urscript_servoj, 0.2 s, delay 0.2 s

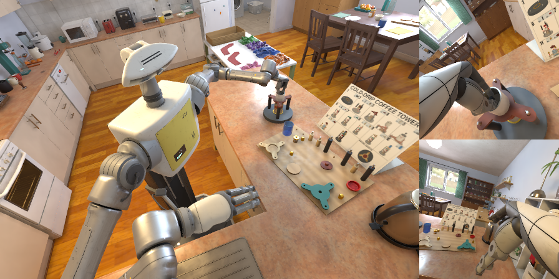R joints 11 71 10 138 -88 45 -158, 410 -167 417, 18 61 -77, 74 43 52, 104, tips 9 -10 133, 25 112 135, 7 113 135, -11 113 131. L joints -35 67 28 112 39 -69 62, 356 755 184, 2 1 -100, -56 -83 -2, 2, tips 16 -35 134, 17 -59 136, 7 -48 70, -11 -46 62. Torso joints 882. Base. Camera 529 -396 927, -40 58 -71, 88 45 -13
servoj([0.1876, 1.2307, 0.1741, 2.4037, -1.5276, 0.7903, -2.7490]) # right
rq_move(0) # right
set_thumb([0.009, -0.010, 0.133]) # right
set_index([0.025, 0.112, 0.135]) # right
set_middle([0.007, 0.113, 0.135]) # right
set_ring([-0.011, 0.113, 0.131]) # right
servoj([-0.6067, 1.1637, 0.4846, 1.9561, 0.6801, -1.2109, 1.0901]) # left
rq_move(249) # left
set_thumb([0.016, -0.035, 0.134]) # left
set_index([0.017, -0.059, 0.136]) # left
set_middle([0.007, -0.048, 0.070]) # left
set_ring([-0.011, -0.046, 0.062]) # left
set_torso([0.882])
set_base([0.000, 0.000, 0.0000])

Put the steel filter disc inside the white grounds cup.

rq_move(243) # left
set_thumb([0.016, -0.034, 0.134]) # left
set_index([0.017, -0.062, 0.136]) # left
set_base([0.000, 0.000, -0.0003])
